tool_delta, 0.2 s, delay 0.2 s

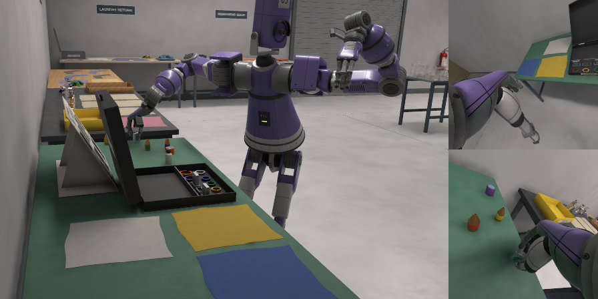R -406 514 2055, 0 100 0, -89 0 45, 22, tips 15 29 124, 23 68 125, 6 65 125, -10 40 66. L 395 173 1470, 0 100 0, 41 0 91, 96, tips 15 12 123, 21 -106 124, 4 -106 125, -13 -107 122. Base. Camera 556, 1 27 96, 100 -3 0

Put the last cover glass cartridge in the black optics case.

R500500500500500500488t500506500i500495500m500492500r500500500 B500500500
